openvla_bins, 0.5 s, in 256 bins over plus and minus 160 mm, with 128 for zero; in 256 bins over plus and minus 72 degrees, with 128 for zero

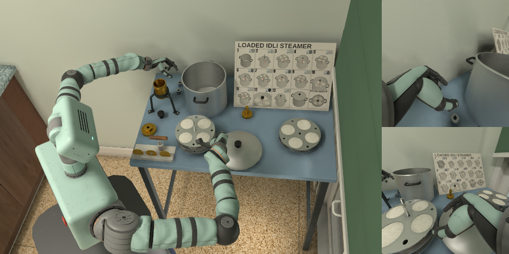R 89 51 1597, -38 5 92, 73 -59 33, 28, tips 12 11 105, 13 67 105, 5 37 62. L -83 -258 1869, 74 63 23, -47 73 -49, 25, tips 13 -13 105, 13 -65 105, 5 -36 62. Base. Camera 1412, -12 -61 -78

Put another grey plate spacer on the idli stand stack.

128 128 128 128 128 128 88 128 128 128 128 128 128 128 128 128 132 137 180 126 125 123 80 128 128 128 128 128 128 128 128 128 128 128 128
